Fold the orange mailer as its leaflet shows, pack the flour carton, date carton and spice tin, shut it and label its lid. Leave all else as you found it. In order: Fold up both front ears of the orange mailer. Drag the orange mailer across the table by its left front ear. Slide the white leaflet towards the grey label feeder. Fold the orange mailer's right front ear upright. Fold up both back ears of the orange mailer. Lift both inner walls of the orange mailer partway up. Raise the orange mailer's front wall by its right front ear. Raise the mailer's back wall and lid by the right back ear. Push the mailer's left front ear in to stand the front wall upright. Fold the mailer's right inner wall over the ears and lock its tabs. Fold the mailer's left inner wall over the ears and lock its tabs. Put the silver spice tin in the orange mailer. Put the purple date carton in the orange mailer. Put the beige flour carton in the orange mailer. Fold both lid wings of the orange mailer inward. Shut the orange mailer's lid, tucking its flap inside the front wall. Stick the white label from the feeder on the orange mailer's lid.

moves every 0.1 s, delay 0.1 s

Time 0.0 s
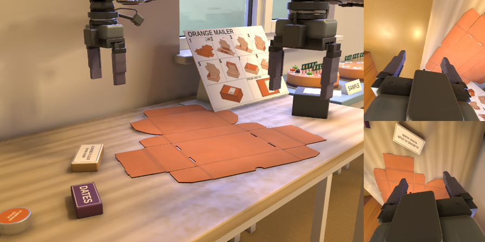C518 R454543472500600500431500573094e518479535 L554539418500600500431500573094e626494472

hold
B500502497
B499509488
B499518476
B499527464
B499534454
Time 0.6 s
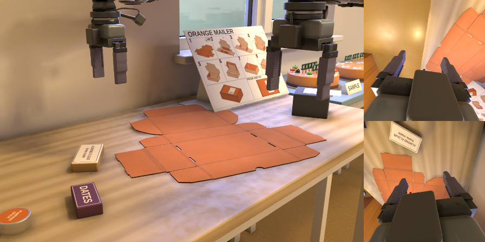C518 R455543477500600500436500577094e524479536 L551539417500600500436500577094e627494465

B499541444
B499547437
B499551431
B500554427
B500556424
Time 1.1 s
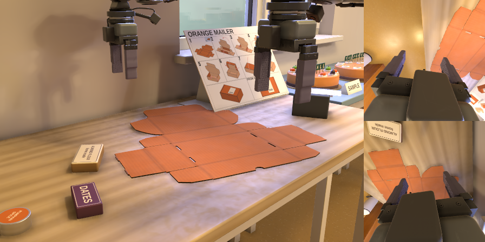C518 R463543495500600500457500590094e544479535 L542539414500600500457500590094e627494442

B500556423
B500555425
B500552429
B499548435
B499542442
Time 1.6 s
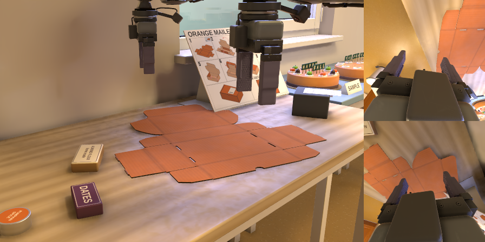C518 R477543512500600500484500599094e566479529 L530539412500600500483500599094e620494416

B499536450
B499529461
B499521472
B499512483
hold
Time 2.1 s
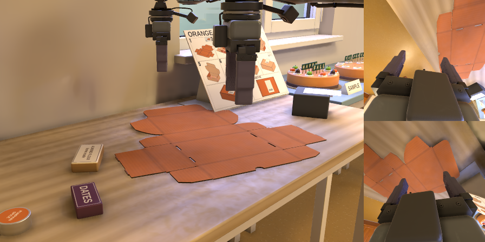C518 R485544519500600500497500600094e575479524 L525539413500600500497500600094e615494406

hold
hold
hold
R519502490500506500460 L492503503500508500460
R538504480500513500460 L484507506500516500460
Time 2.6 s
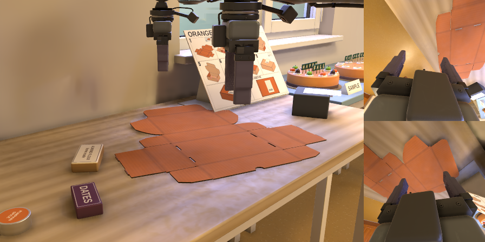C518 R488543518500600500501500600094e579481524 L523539414500600500502500600094e613494405

R547506475500516500460 L482508507500519500460
R546505475500516500500 L481508507500519500500
R545504476500515499500 L480508507500519500460
R545505476500515499460 L482508507500519500460
R545505476500515500460 L482508507500519501460
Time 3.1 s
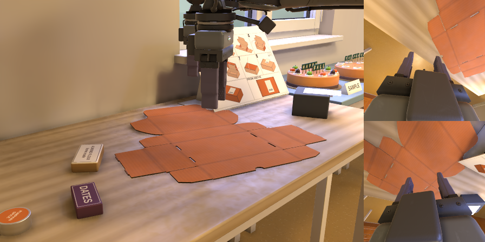C518 R514546505500600500530500595050e602492523 L513544418501600500538500593052e602491407

R544505476500515500460 L481508507500519501460
R544505476499515499465 L481507507500519500463
R544504476499515499500 L481507507500519500500
R545504477500515500500 L481508507500519500500
R545505476500515500500 L481508507500519500500
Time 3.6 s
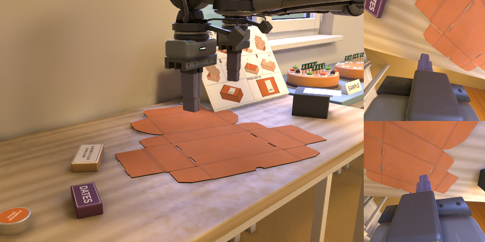C518 R536548493500600500554500584000e617495527 L503548421500600500566500575000e593487407

R544505476500515499500 L481507507500519501500
R544504476500515499500 L481507507500519501500
R545504477500515500500 L481508507500519500500
R544505477500515500500 L482507506500517500500
R544505476499515500500 L489504504500511500500
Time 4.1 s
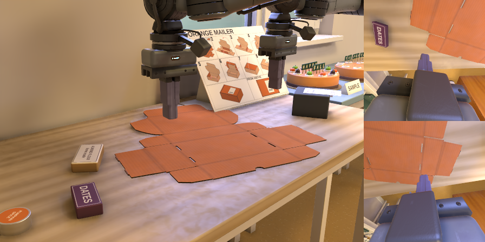C518 R561551481500600500576500565000e628495536 L493552425500600499588500547000e579479407

R544504476499515500500
R544504477500515499500
R539504479500514499500
R525502486500509500500
R510501495
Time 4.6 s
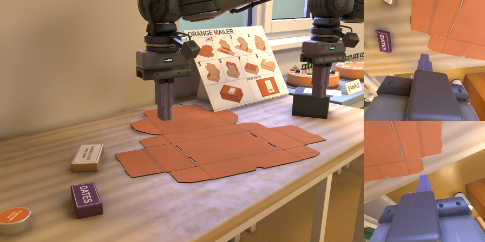C518 R585553468500600500591500542000e627494542 L491553425500600499591500541000e575476407

hold
hold
R500500499
hold
R500500500
R500504500e501504500 L500504500e501505500
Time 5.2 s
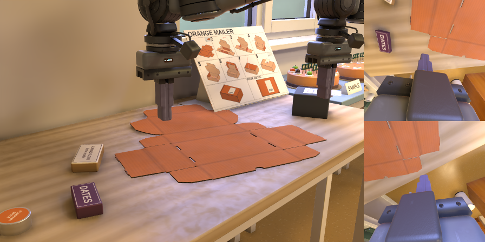C518 R585553468500600500591500542000e628494542 L491553425500600499591500541000e575476407

R500512500e501512500 L500512500e501513500
R501519500e501519499 L501520500e500519500
R500524500e504521497 L500524500e499520499
R500525500e505521496 L499524500e498519499
R500522500e502520498 L500521500e500520500
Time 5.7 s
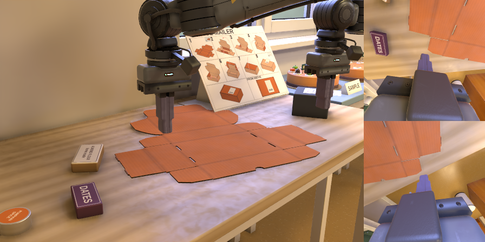C518 R585561468500600500591500542000e629501541 L491561425500600499591500541000e575483407

R500519500e500520500 L500520500e501520500
R500518500e499520500 L500520500e500520500
R500519500e500520500 L500519500e500520499
R499518500e499520500 L500517500e501521499
R500513500e494519503 L500513500e502522500
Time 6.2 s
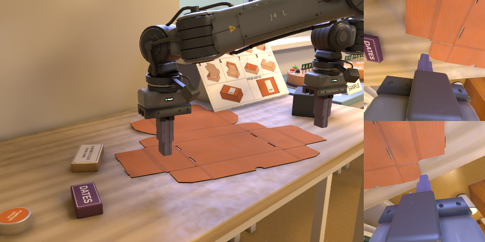C518 R585574468500600500591500542000e629514541 L491573425500600499591500541000e575496407

Re495511503
hold
hold
hold
hold
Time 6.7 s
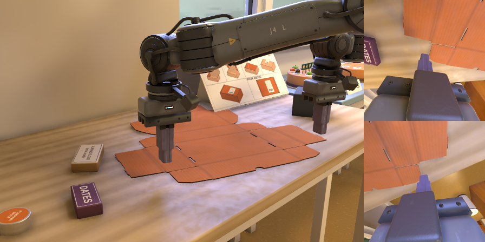C518 R585576468500600500591500542000e628517542 L491576426500600499591500541000e576499407

R500520502 L501519501501500500500
R501536503 L501536502
R503530501 L504531501500499500500
R499516499 L503515501
R493505498500501500500 L504505503
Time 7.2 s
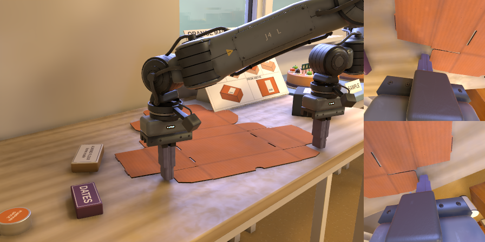C518 R585587469500600500591500542000e638517535 L492587426500600500591500542000e572496408

R490503496 L508502504
R489502496 L509501504
R491500496 L504499502
R492494497 L502494501
R492488497 L503488501
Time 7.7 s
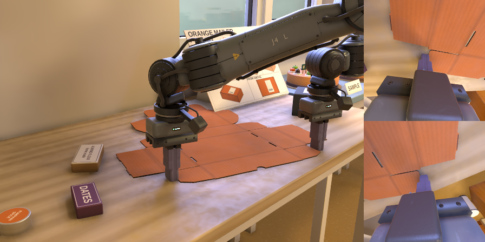C518 R584587468502600501591498541000e636517534 L494587427499600500591501542000e575499407

R491482496 L508484503
R490479496 L511482504
R487479494 L514483506
R487483494 L513487506
R501496501 L498501499
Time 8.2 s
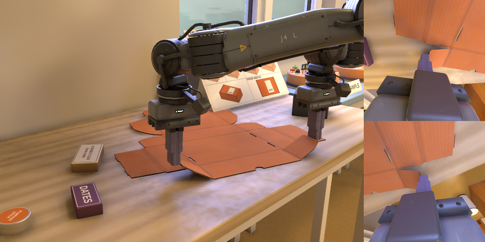C518 R581577467502600501591498541000e626517537 L496576428498600500591502542000e583504407

R517510508 L483513492
R518511508499500501500 L484510492
R508504503 L492503496
hold
R500500500
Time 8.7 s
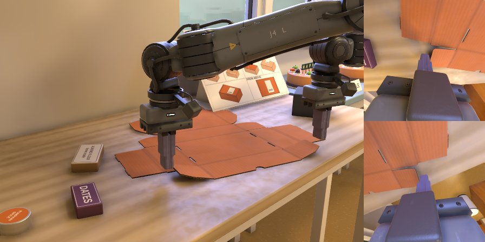C518 R586579469500600500591500541000e632517541 L491579426500600500591500542000e575498407

hold
R501500500
hold
hold
hold
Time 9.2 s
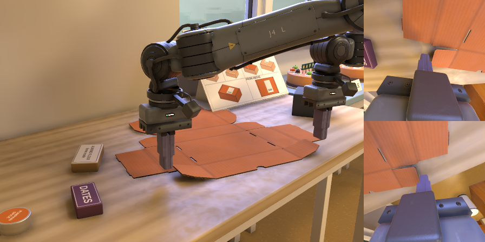C518 R586579469500600500591500541000e632517541 L491579426500600500591500542000e575498407

hold
hold
hold
hold
hold
